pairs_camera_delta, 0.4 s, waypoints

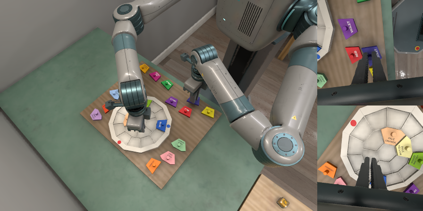R -69 93 806, 3 50 87, 14 -86 49, 6. L 156 -30 871, 3 50 87, 66 -66 36, 10. Base. Camera 808, -3 -50 -87

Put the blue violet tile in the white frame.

R: position x=-70 y=-50 z=+21 rotation rx=-1.3 ry=-20.3 rz=-35.4 grip=+18 | L: position x=-70 y=+47 z=-52 rotation rx=-0.8 ry=-15.4 rz=-27.9 grip=-10 | base forward=+0 left=+0 turn_left=+0.0
